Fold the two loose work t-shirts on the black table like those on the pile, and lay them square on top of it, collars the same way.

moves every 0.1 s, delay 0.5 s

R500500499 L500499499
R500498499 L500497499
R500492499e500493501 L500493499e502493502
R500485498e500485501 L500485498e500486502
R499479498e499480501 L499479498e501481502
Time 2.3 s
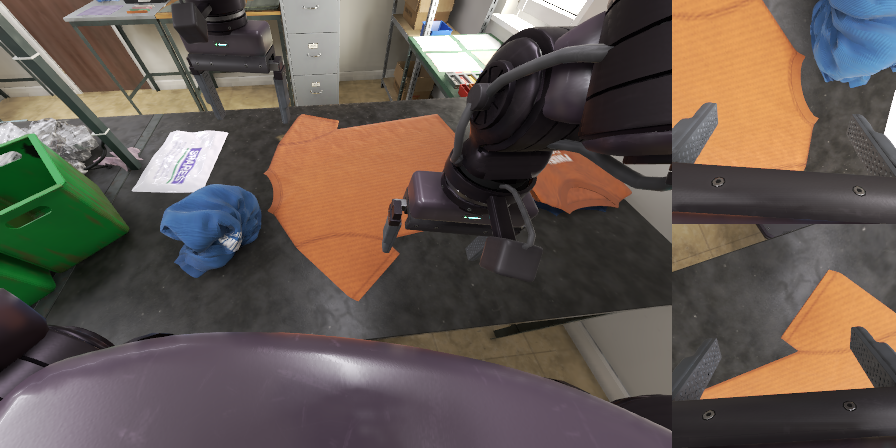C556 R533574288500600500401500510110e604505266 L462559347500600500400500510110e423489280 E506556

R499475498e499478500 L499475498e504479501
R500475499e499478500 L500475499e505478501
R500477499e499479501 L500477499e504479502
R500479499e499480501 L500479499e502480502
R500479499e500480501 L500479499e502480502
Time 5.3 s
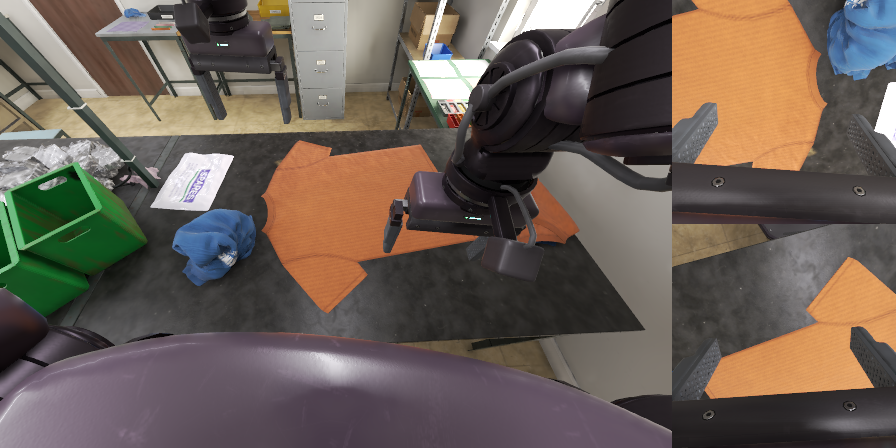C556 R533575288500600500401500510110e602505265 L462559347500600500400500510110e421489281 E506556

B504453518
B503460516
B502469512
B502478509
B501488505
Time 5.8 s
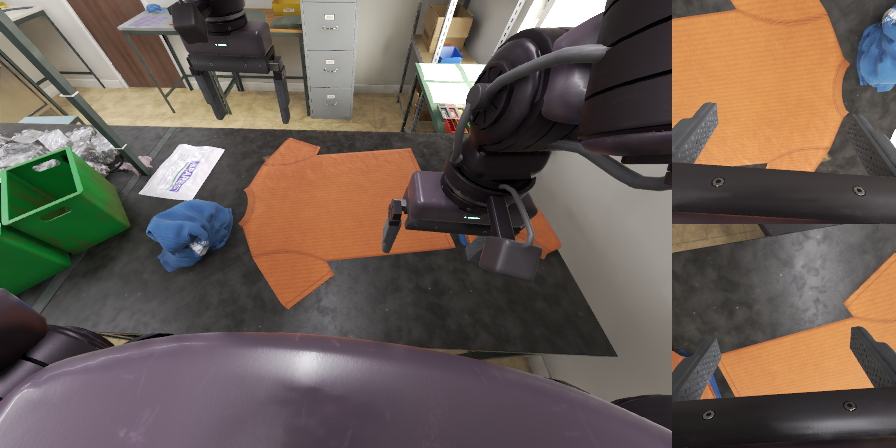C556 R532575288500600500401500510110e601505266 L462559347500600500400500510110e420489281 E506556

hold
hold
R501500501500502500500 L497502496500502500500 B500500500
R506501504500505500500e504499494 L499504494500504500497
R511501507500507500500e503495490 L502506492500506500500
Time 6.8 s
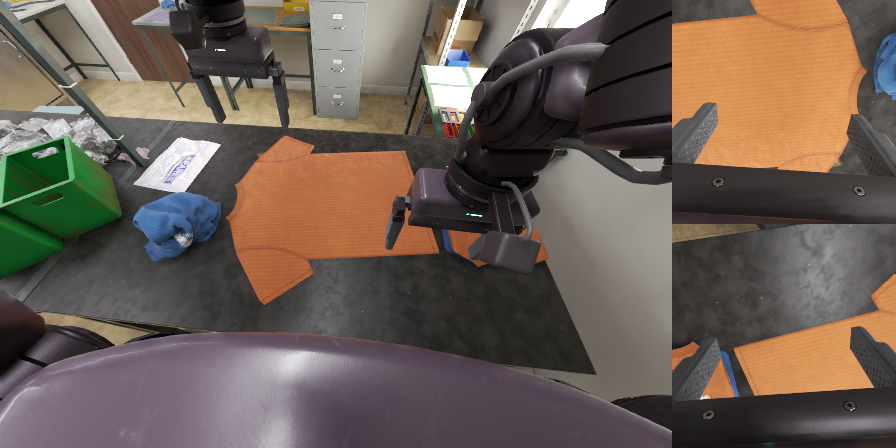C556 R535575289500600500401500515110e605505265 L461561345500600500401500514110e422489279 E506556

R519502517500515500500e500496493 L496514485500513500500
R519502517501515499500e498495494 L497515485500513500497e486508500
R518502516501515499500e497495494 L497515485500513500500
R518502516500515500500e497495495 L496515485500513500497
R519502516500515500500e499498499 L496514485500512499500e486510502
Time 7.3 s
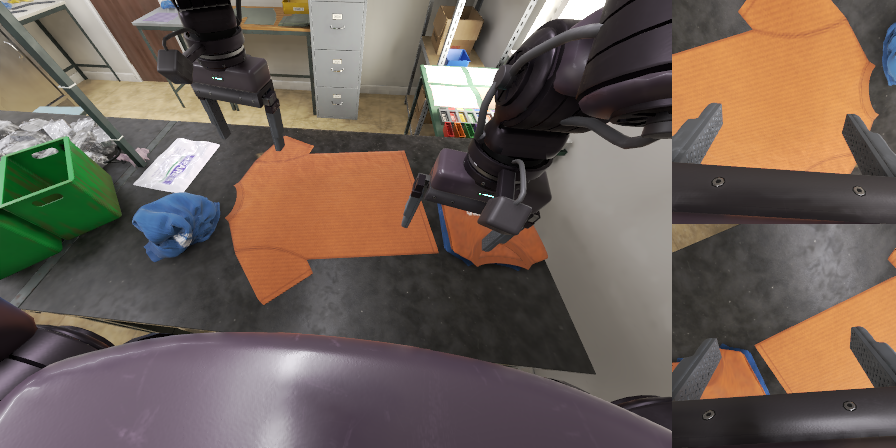C556 R542576297500600500407500537110e607503258 L460567339500600500405500532099e415491277 E506556

R519502516501516500500 L497515484500512500497e484514505
R518503517501516499500 L497516485500513500500
R519502517500515499500 L497515485500513500496
R519502516500515500500 L496514485500513500500
R518502516500515500500 L496514485500513500500
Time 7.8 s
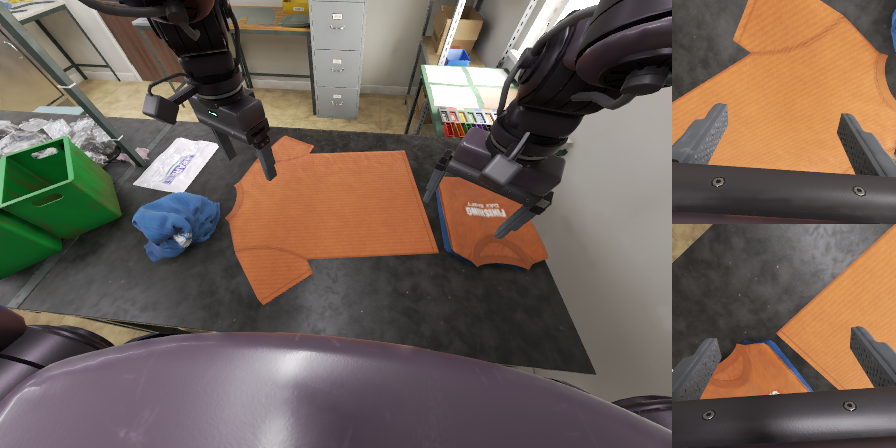C556 R553577307500600499422500562110e607500254 L458576332500600500416500555093e408494276 E506556

R518502516501515500500 L497515484500512500500e490510502
R519502516501515500500 L497515484500512500494
R519502517500516500500 L496515485500513500500e490512503
R519503517500516499500 L496514485500513500497e489514504
R518502516500515499500 L497515485500513500500e491513503
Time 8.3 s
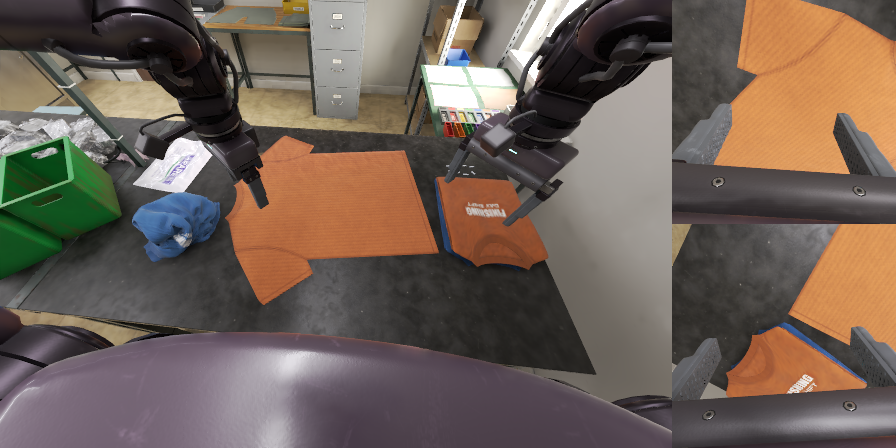C556 R563579316500600500443500582110e608502256 L457584324500600500432500574086e400499275 E506556

R518502516500515500500e494498508 L497515485500513500497e493509501
R518502516501515500500e493497508 L497515484500512500500
R519501516501515500500 L497514484500512500497e493510502
R519502516500515500500 L496515485500513500500
R518503516500515499500 L496515486500513500500
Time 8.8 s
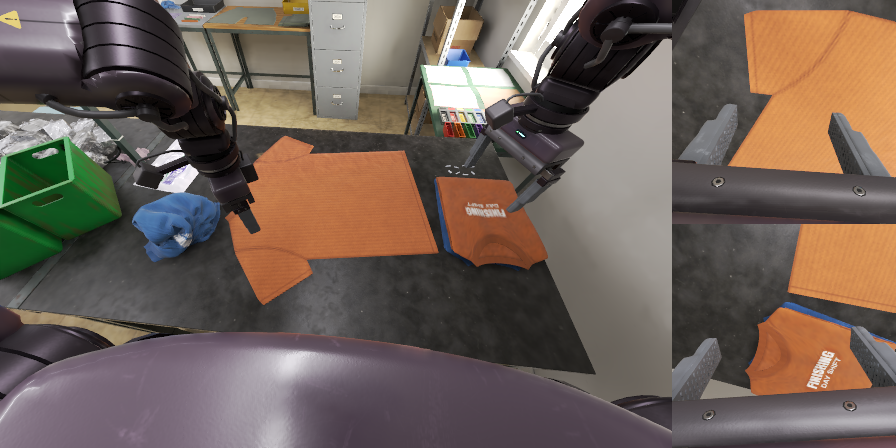C556 R575581327500600499473501596110e607504260 L455594315500600500455500589077e392507276 E506556

R516502515501514499500 L497514486500512500500
R515502513501512500500 L498512487500510500496
R513501511500511500500 L498509489500509500500
R511501509500509500500 L498508490500508500500
R509500507501507500500 L498507492500506500500e497508503
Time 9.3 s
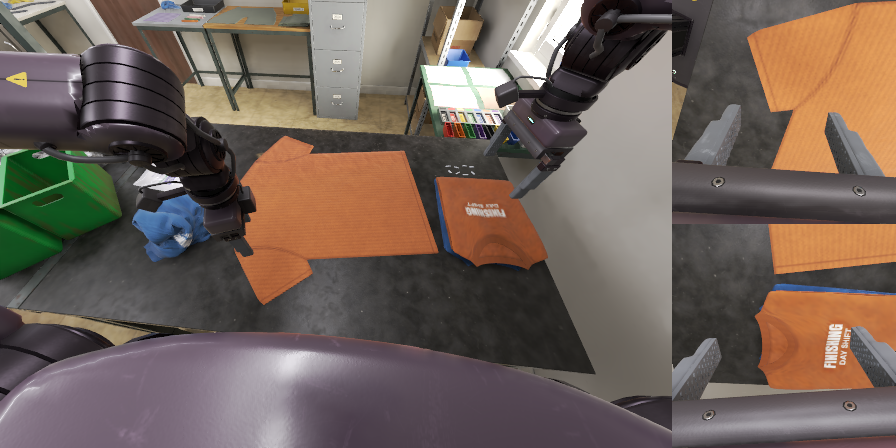C556 R584582336500600499499501600110e605504264 L453602308500600500475500597071e389512276 E506556

R507500505501506500500 L498505493500504500500e497507502
R504500503 L499503496500502500500
L500500498500501500500
hold
hold
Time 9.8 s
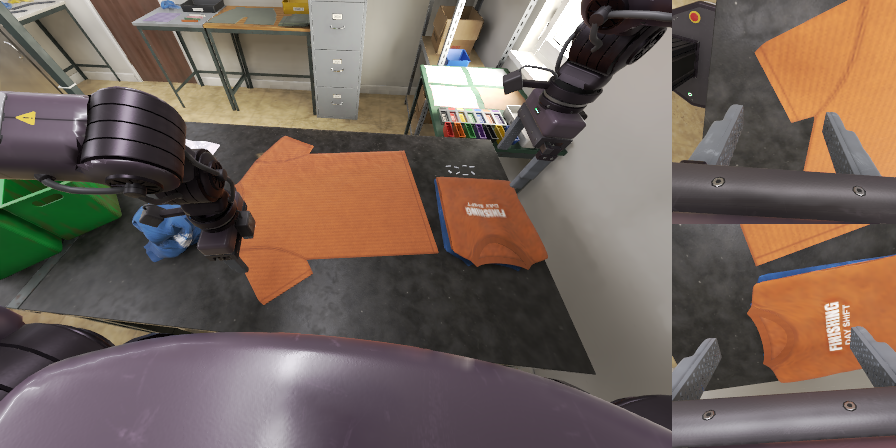C556 R591583343500600500520500598110e603506269 L452608302500600500493500600067e386515275 E506556

hold
L499500499
R499499498
R499498497
hold
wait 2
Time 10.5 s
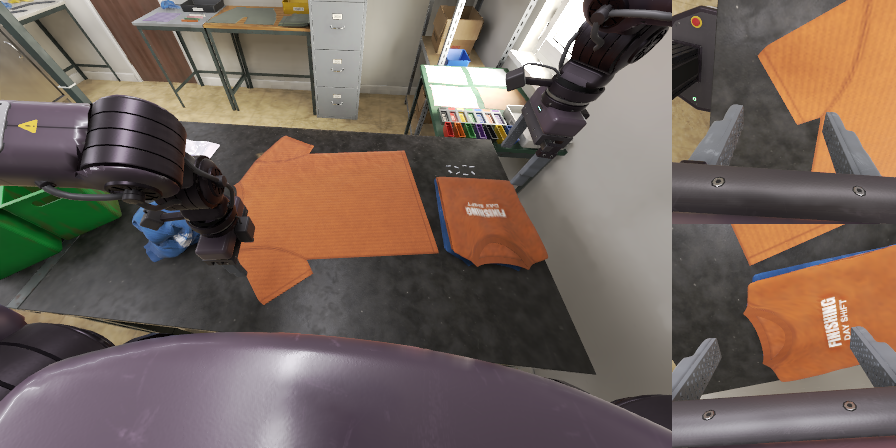C556 R593583345500600500524500597110e603507270 L452609301500600500496500600067e385517276 E506556

R499500499500503500500 L500500499
R499501499500505500497 L500501499
R499501498500506500500 L500503499
R499501498500507500500 L500503499500500500497
R499502498500508500500 L499503498
R498502497500509500495 L499504498
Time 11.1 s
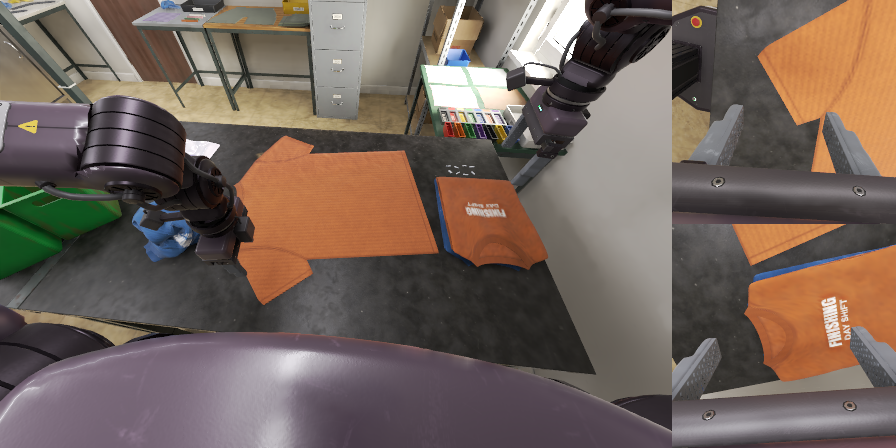C556 R593583344500600500524500597110e603506269 L451609301500600500496500600067e385517276 E506556

R498502497500511500500 L500504499
R499503498500512500497 L500504499500500500497
R498504498500513500500 L499505499
R497504498500514500496 L499506499
R497505497500515500500 L500506498
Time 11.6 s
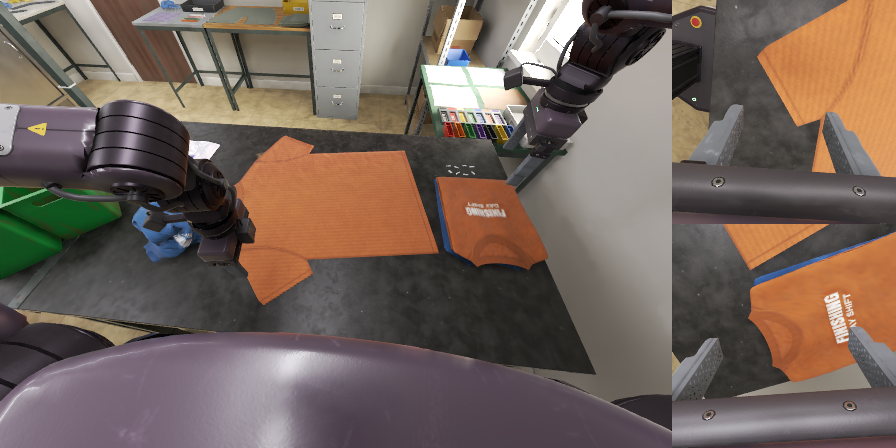C556 R592584344500600500536500593107e603507270 L451610301500600500496500600067e385517276 E506556

R498506497500515500496 L500507498e500506506
R498506497500516500500 L499507499500500500497e499508506
R497506497500516500496 L499506499e500508505
R497507497500516500500 L499507499
R497507497500516500497 L500507498
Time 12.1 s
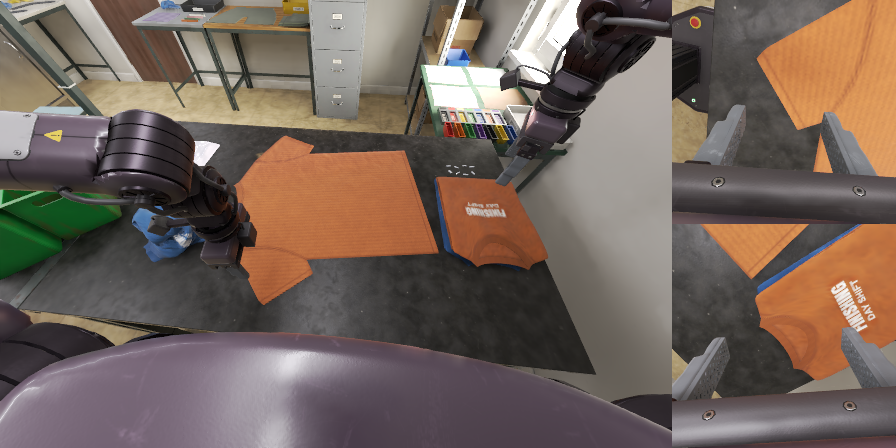C556 R591586343500600500557500582095e605509270 L451613301500600500496500600063e386519277 E506556

R497507497500516500500 L500506498
R497508497500516500496 L499507499e500507505
R496509497500516500500 L499507499500500500497
R496509498500516500496 L499507499
R497509497500516500500 L500506499
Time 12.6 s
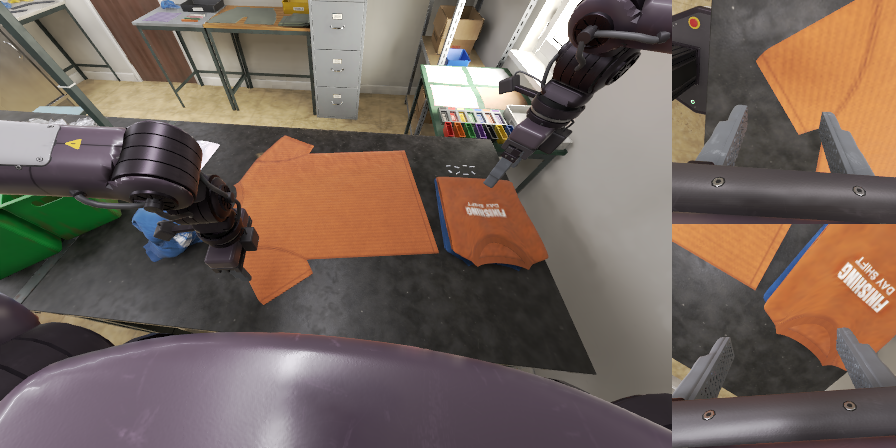C556 R590590342500600500581500559084e607513270 L451618301500600500496500600060e385522280 E506556

R497509497500516500496e500503503 L500507498e500507505
R497509497501516500500 L500507498
R496509497500516499497 L499507499
R496509497500516500500 L499506499
R496509497500516500496 L500506498500500500497e500507504
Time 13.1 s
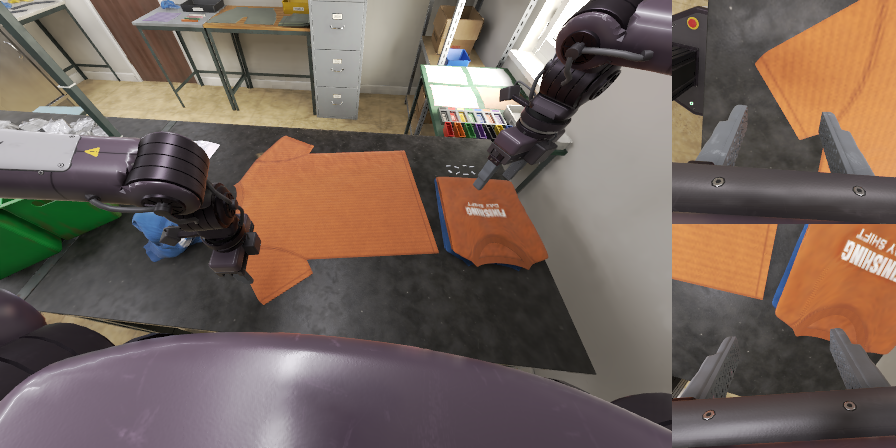C556 R588595342500600499594500534076e609515271 L451621301500600500496500600060e385525281 E506556

R497510497500516500500 L500507499
R496510497500515500500 L499507499
R496510497500516500500 L499507499
R496511497500516500496 L500507498e500507504
R496512497501516500500 L500506498
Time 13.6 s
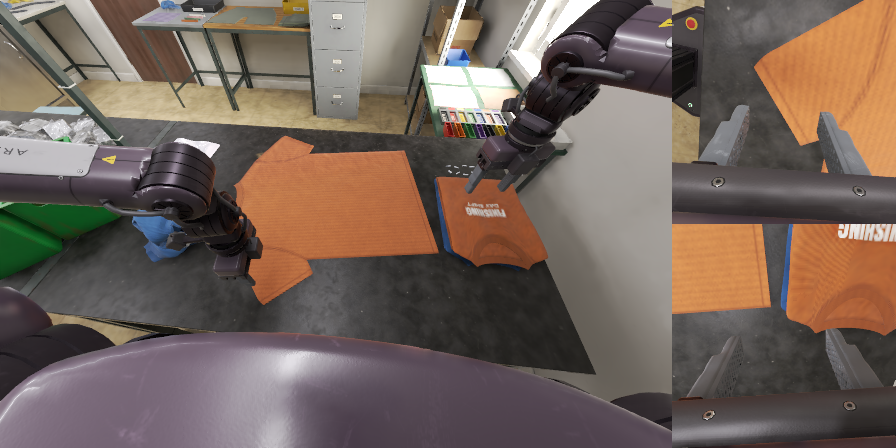C556 R586601341500600499600500500065e610519272 L451626301500600500496500600054e385529284 E506556

R497513497501516500500 L499506498500500500497
R496513497500516500500 L499507499
R496513497500516500497 L500507499e500508504
R495514497500516500500 L500507499e498510503
R495515497500516500500 L499507499e499509502
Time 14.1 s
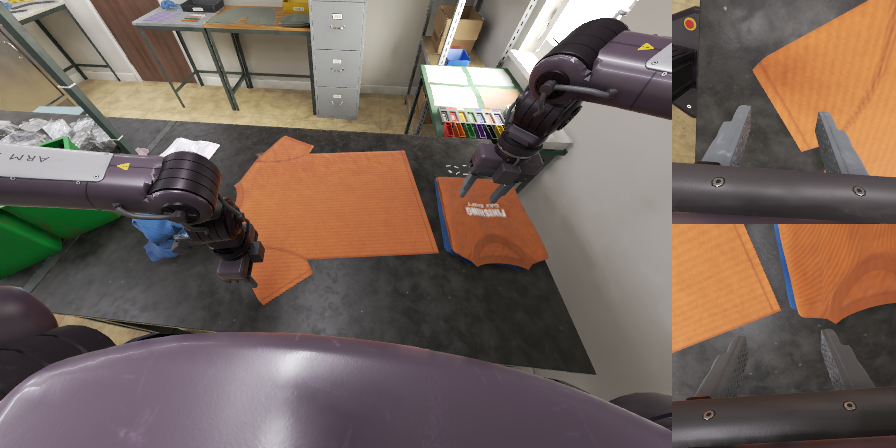C556 R584606340500600499596500473061e611522273 L451630301500600500496500600054e385531285 E506556

R496515497500516500500 L499507499
R496515496500516500496 L500506498
R496516497500516500500e498506506 L500506498
R495517497500516500500e498506506 L499507499501500500497e500507502
R495517497501516500500e498508506 L499507499e500508502
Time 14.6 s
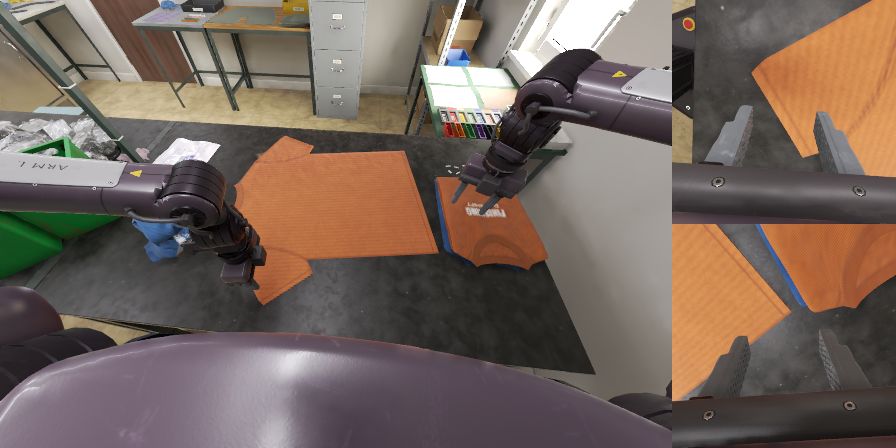C556 R582615339500600499583500445058e612526274 L451634300500600499496501600051e385535286 E506556

R495518496501516499496 L499507499500500500500
R495518496500516500500 L500506499500500500496
R495518497500516500500 L500507498e500507502
R496517498500515500500 L500506498e501509502
R495517497500514500497 L499506499e501505502
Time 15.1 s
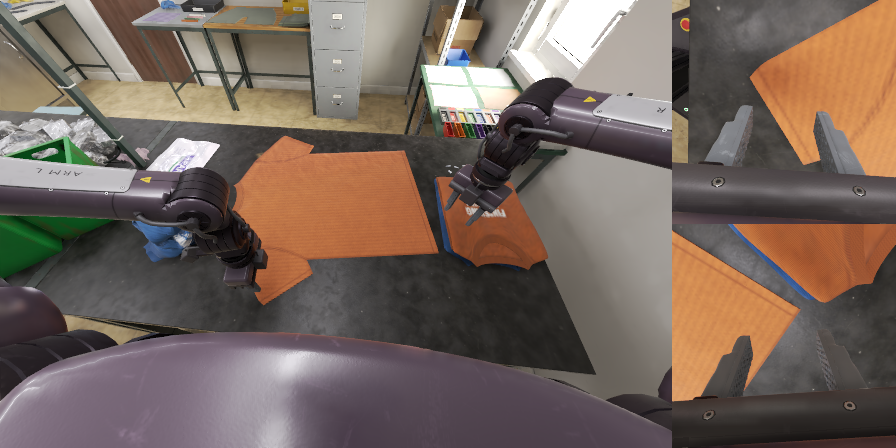C556 R580624338500600499562499422054e612531276 L450638300500600500496500600051e385538287 E506556

R495516497500513500500 L499505500e500504501
R496514497501512500500 L500505499500500500497e501507502
R497513497501511500500 L500504498e501506502
R497512497500509500500 L500504498e501503502
R497511498500508500500 L500503499e501500502
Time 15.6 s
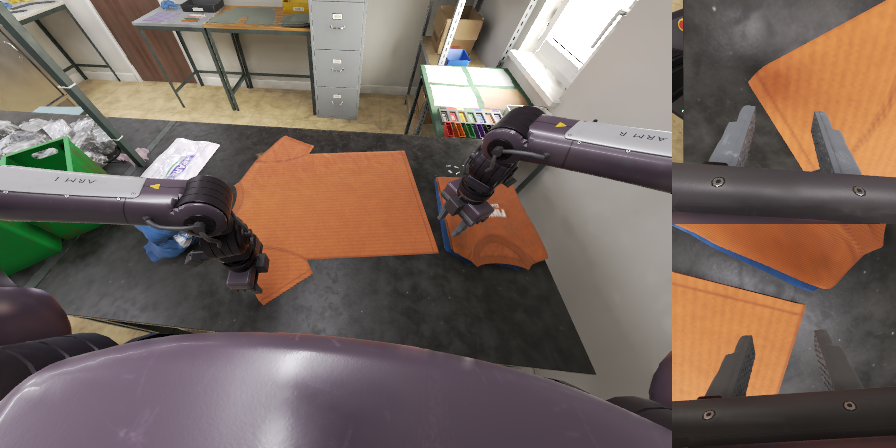C556 R577634337500600499536499407050e612536278 L450642300500600500496500600047e385541288 E506556

R497509499500508500497 L500503499
R498508498500507500500 L499503499
R499506498500505500500 L499502499
hold
hold
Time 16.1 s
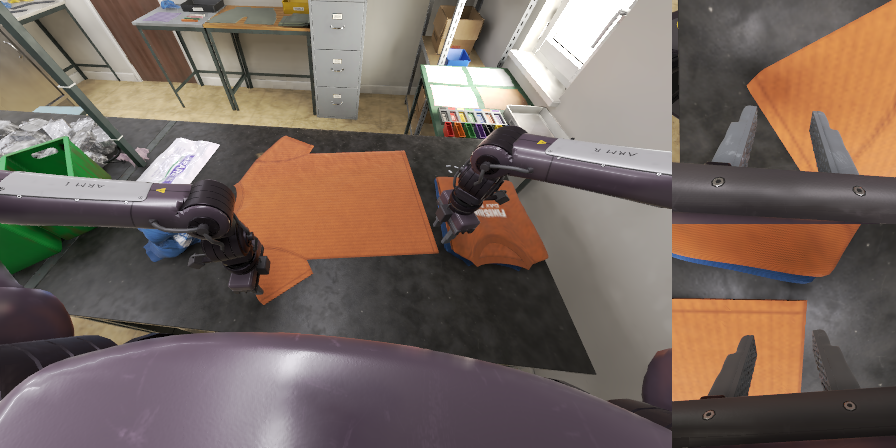C556 R575643336500600499513499401047e612541280 L450645300500600500496500600044e385544288 E506556

R500499499 L500500499
hold
hold
L500499499
hold
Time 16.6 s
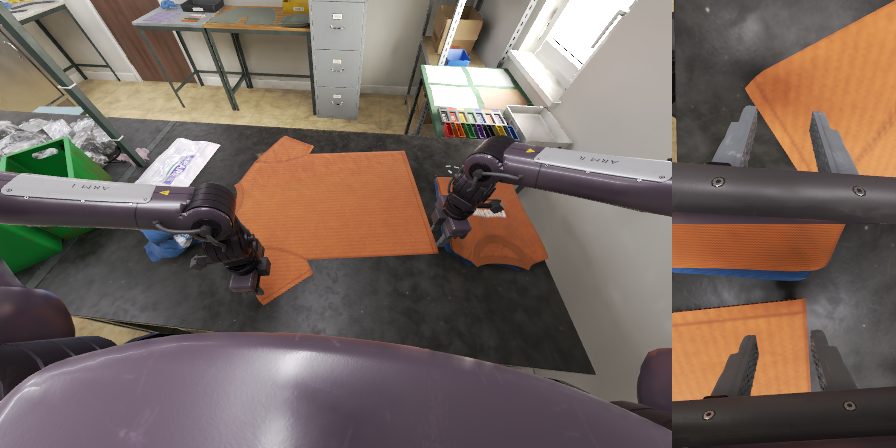C556 R574646335500600499504499400044e611543281 L450646300500600500496500600044e385544288 E506556

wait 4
L500499498
hold
hold
hold
R499504500 L500504499
R499509502 L500509499e502509503
R500512503 L500513500e501514503
R499514503501500500500 L499514500
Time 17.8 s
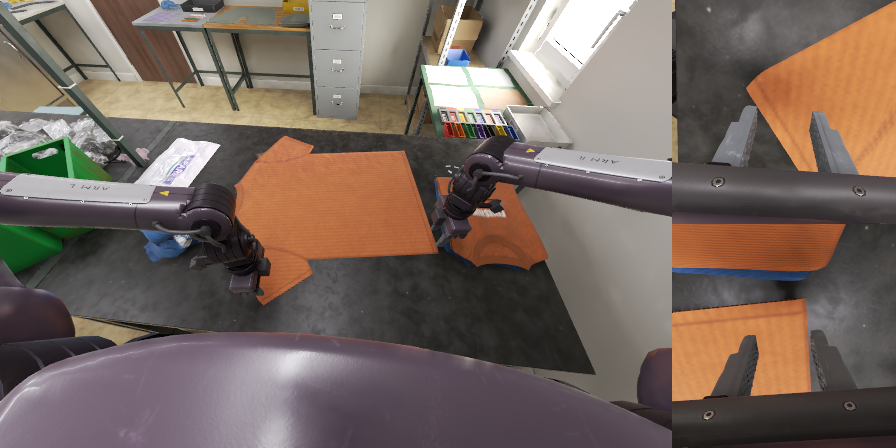C556 R574646335500600499504499400044e611543281 L450646300500600500496500600044e385544288 E506556

R499514503 L499515500
R500514503 L500514499
R500512503 L500512500
R500510502 L500510500
R500505501 L500506499
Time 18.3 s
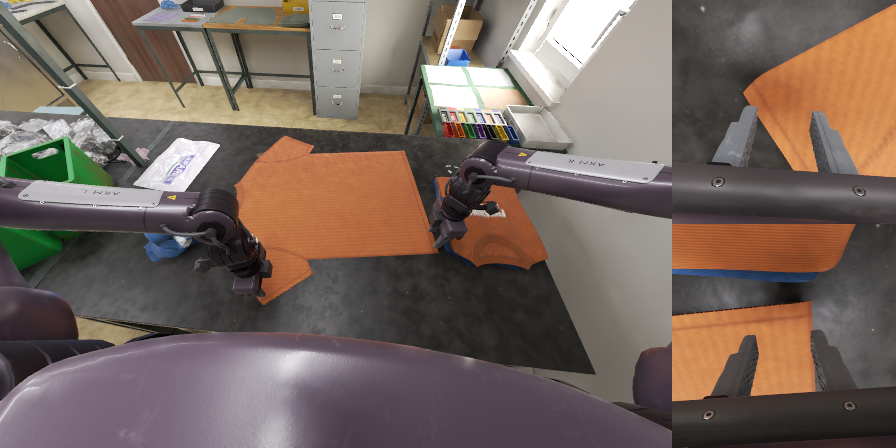C556 R574651337500600499504499400044e610545282 L450651300500600500496500600044e385548289 E506556

hold
hold
L500499499
hold
hold
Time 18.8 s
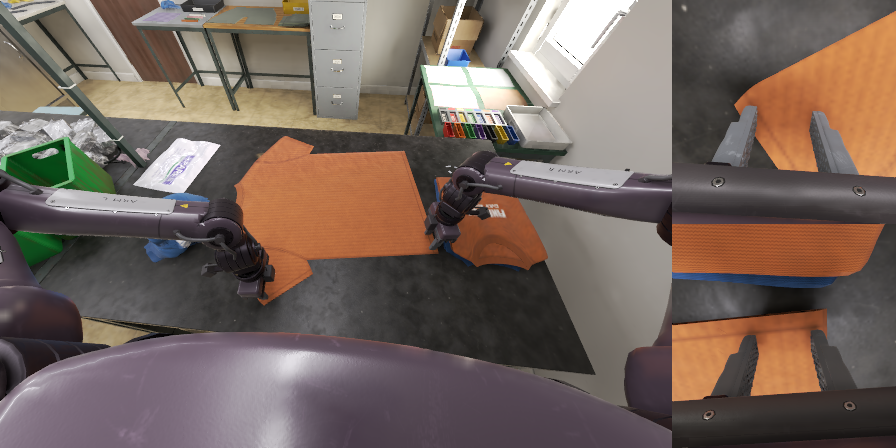C556 R574658339500600500504500400044e608549285 L450658300500600500496500600044e386552290 E506556

hold
R501500499
hold
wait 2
L500500499
R500500499
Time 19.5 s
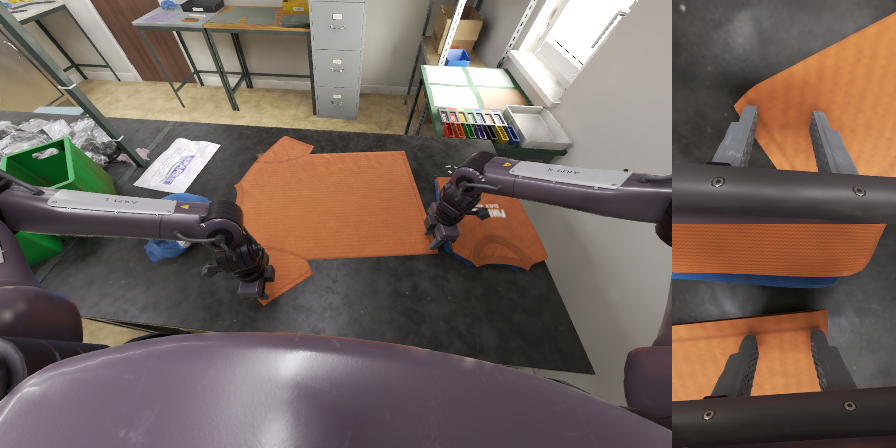C556 R574658339500600500504500400044e608549285 L450658300500600500496500600044e386552290 E506556

R500501499 L500501499
L500501499
R500501499
L500500499
R500501499 L500501499
hold
R499501499 L500500499
R499501499 L500500499
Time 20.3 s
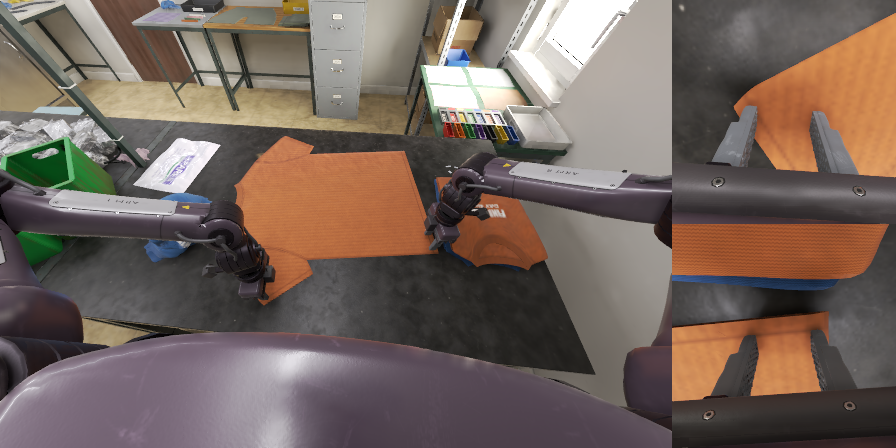C556 R574659339500600500504500400044e608549285 L450659300500600500496500600044e386552290 E506556

R500501499 L500501499
hold
R500500499
hold
hold
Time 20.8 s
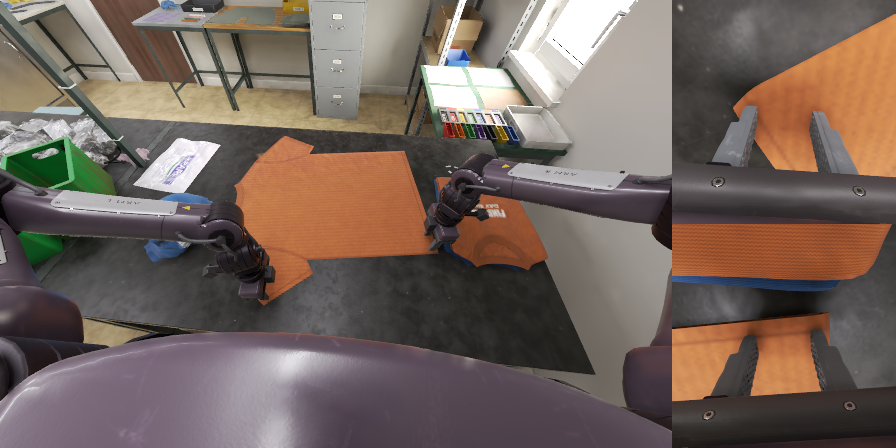C556 R574659339500600500504500400044e607550285 L450659300500600500496500600044e386552290 E506556

hold
R500500499 L500500499
R500501499 L500501499
R500501498
R500501498 L500501499
R500501499
R500501499
R500502499 L500501499
